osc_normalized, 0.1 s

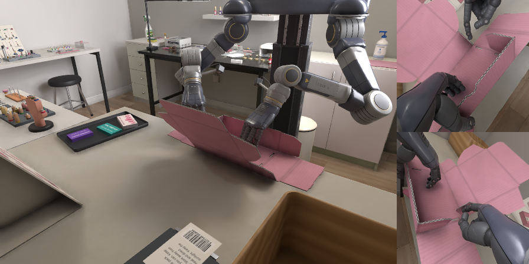R 472 -186 837, 0 4 -100, 88 48 2, 0, tips 33 78 95, 30 111 121, 6 40 64, -10 37 59, -22 38 55. L 460 18 800, -6 3 -100, -86 51 6, 60, tips 14 -10 124, 21 -84 125, 4 -85 125, -12 -85 122, -27 -87 109. Base. Camera 1247 236 1242, -78 -43 -45, -47 88 -2

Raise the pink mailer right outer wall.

[-0.042, -0.078, 0.010, 0.005, -0.056, 0.057, 1.00, 0.000, 0.000, 0.000, 0.000, 0.000, 0.000, 0.000, 0.000, 0.000, 0.000, 0.000, 0.000, 0.000, 0.000, 0.000, 0.000, 0.000, 0.000, 0.000, 0.000, 0.000, -0.27, 0.000, 0.000, 0.000, 0.000, 0.000, 0.000, 0.000, 0.000, 0.000, 0.000, 0.000, 0.000, 0.000, 0.000, 0.000, 0.000, 0.000, 0.000]
